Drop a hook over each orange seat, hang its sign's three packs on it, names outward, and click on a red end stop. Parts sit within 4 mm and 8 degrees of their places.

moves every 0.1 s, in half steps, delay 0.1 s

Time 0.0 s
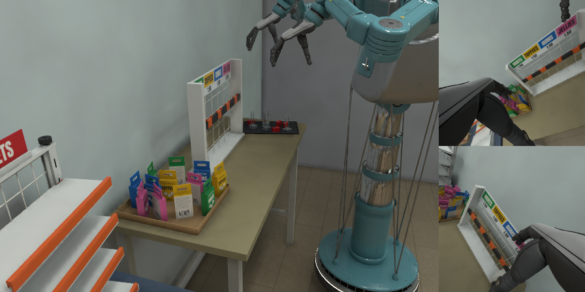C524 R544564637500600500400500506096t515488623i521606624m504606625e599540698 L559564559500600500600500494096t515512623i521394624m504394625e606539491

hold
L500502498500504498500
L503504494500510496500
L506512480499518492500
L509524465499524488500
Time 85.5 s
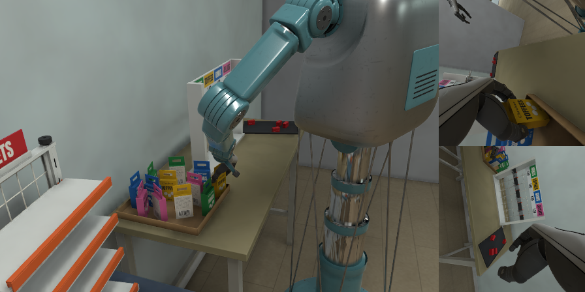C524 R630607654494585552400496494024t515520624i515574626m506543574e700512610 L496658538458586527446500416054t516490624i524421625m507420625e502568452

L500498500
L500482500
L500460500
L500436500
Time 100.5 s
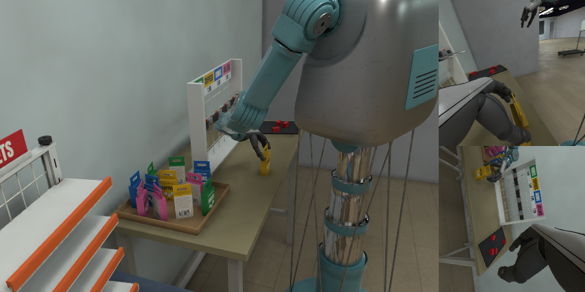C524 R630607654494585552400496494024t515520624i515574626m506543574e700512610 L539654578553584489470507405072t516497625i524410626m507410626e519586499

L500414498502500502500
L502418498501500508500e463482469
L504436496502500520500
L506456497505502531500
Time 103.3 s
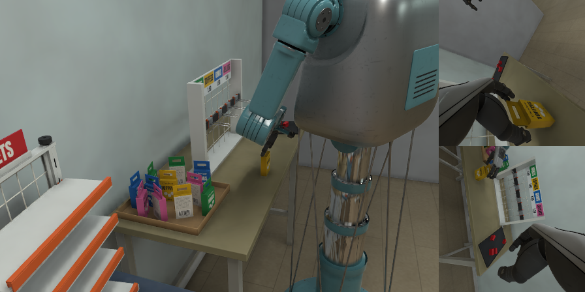C524 R630607654494585552400496494024t515520624i515574626m506543574e700512610 L541652577468594512465500406072t516497625i524410626m507410626e524590483

L500530500t500496500
L502516500t499499500i500499500m500500499
Lt500496500i500501500m500502499
L500500500t500499500m500501500
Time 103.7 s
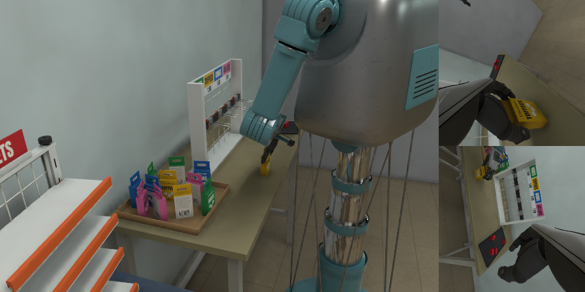C524 R630607654494585552400497494024t515520624i515574626m506543574e700512610 L541659577468594512465500406065t516494625i524413626m506414625e526591484

Lt500498500i500501500
Lt500496500i500503500m500503500
Li500504500m500505500
Lt500496500i500504500
Lt500496500i500504500m500505500
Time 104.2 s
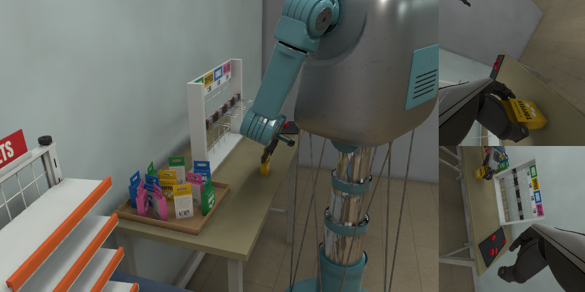C524 R630607654494585552400497494024t515520624i515574626m506543574e700512610 L541659577468594512465500406058t515490625i524416626m506417625e526591484

Lt500501500i500505500m500499500
Li500505500
Lt500498500i499500500m500501500
Lt500493500i499500500m500504500
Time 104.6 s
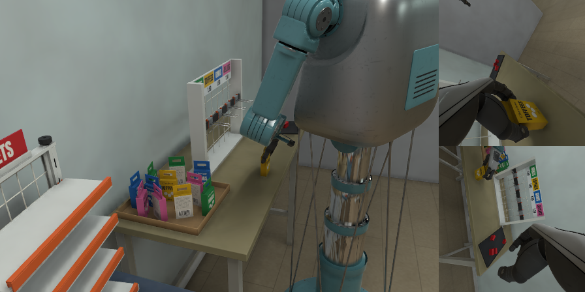C524 R630607654494585552400496494024t515520624i515574626m506543574e700512610 L541659577468594512465500406057t515491625i524420626m506418625e526591484

hold
Li500502500
hold
Li500503499m500503499
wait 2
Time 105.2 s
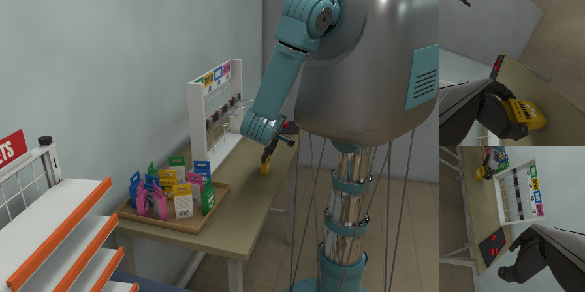C524 R630607654494585552400496494024t515520624i515574626m506543574e700512610 L541659577468594512465500406054t515489625i524419626m506420626e526591484

L500482500
L500462500
L498436504
L495420510
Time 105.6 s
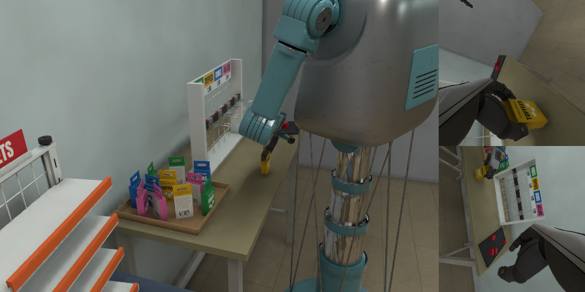C524 R630607654494585552400497494024t515520624i515574626m506543574e700512610 L541655577468594512465500406054t515489625i524420625m506420625e525591483

L486414527
L478422546500498498500
L466448567500500500500
L455474580498502502500
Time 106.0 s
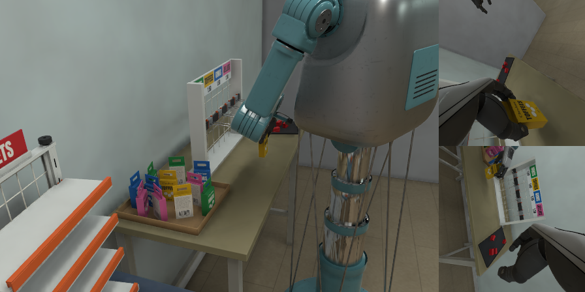C524 R630606654494585552400496494024t515520624i515574626m506543574e700512610 L538638582468594512466500406054t515489625i524420625m506420625e520588487

L443486579e474472572
L438488569
L442492547502500498500
L451496528
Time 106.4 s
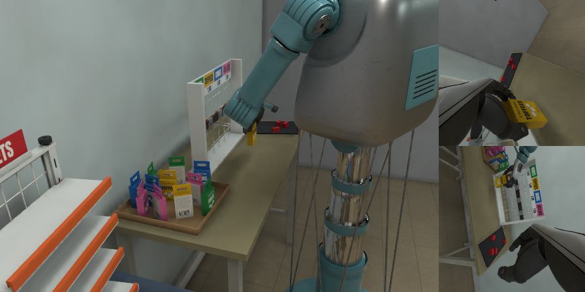C524 R630607654494585552400497494024t515520624i515574626m506543574e700512610 L527634598467594511465499406054t515489625i524420625m506420625e515583501

L473498512
hold
L500500500
hold
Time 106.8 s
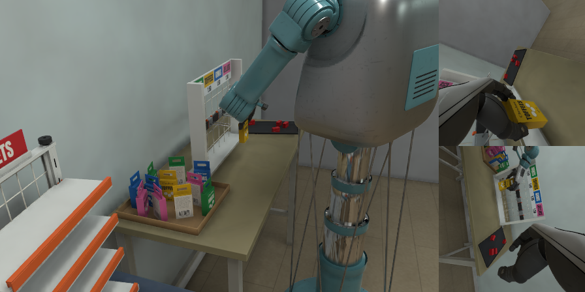C524 R630607654494585552400497494024t515520624i515574626m506543574e700512610 L521633602468594512465500406054t515489625i524420625m506420625e513581504

hold
L500500500
L494500503500500502500
L479500512499500506500
L471500515
L471500514
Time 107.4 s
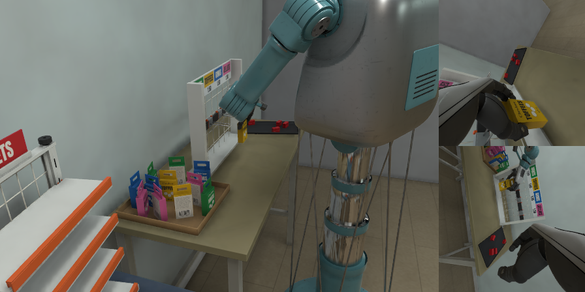C524 R630607654494585552400496494024t515520624i515574626m506543574e700512610 L519633603466593512465499406054t515489625i524420625m506420625e513580505

L467498513
L456498516
L446498519
L444500521
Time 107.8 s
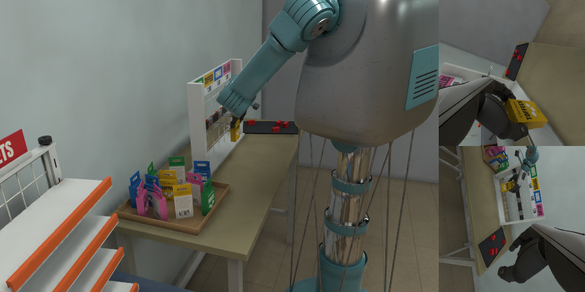C524 R630607654494585552400496494024t515520624i515574626m506543574e700512610 L511633606466593512465499406054t515489625i524420625m506420625e511577508

L452500518
L467500513
L479502506
L492502501500500502500
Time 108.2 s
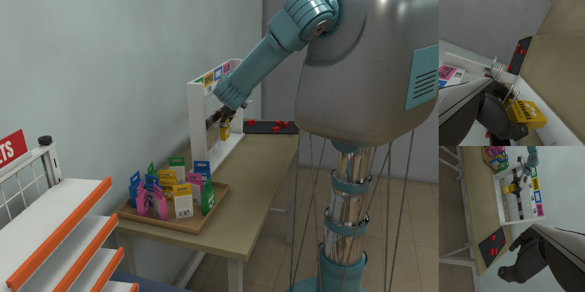C524 R630607654494585552400497494024t515520624i515574626m506543574e700512610 L501633610466593512465499406054t515489625i524420625m506420625e509573512

L498500500
hold
L500500500
Lt500497500i500501500m500501500
Lt501500500i500501500m500501500
Lt500501500i500499500m500499500
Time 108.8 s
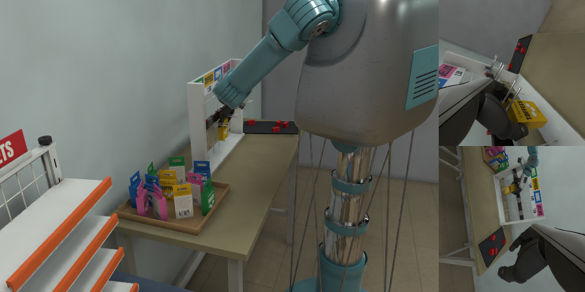C524 R630607654494585552400497494024t515520624i515574626m506543574e700512610 L500634610465593512465499406054t515489625i524420625m506420625e508573513

Lt500502500i500498500m500498500
Lt500502500i500497500m500497500
Lt500503500i500497500m500497500
Lt500505500i500493500m500493500
hold
